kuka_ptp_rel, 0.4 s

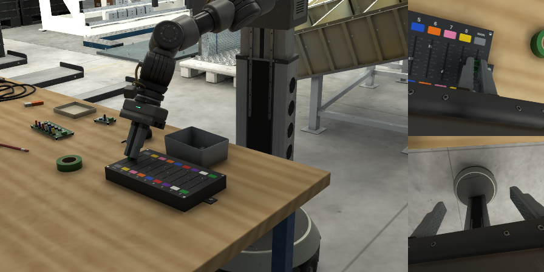R joints 137 16 -106 127 -60 34 -156, 373 -97 344, 0 0 -100, 0 -100 0, 110. L joints 81 -15 -132 16 -42 16 132, 778 41 51, 48 -8 -88, -18 -98 -1, 9. Torso joints 743. Camera 1668 761 533, -80 -47 -36, -50 87 -2

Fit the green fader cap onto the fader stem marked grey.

R: PTP_REL {A1 0.11, A2 0.02, A3 0.15, A4 0.23, A5 0.05, A6 0.00, A7 0.29}
L: PTP_REL {A1 1.96, A2 2.18, A3 7.14, A4 4.73, A5 -2.81, A6 -5.68, A7 -3.67}
L: GRIP(0.3)
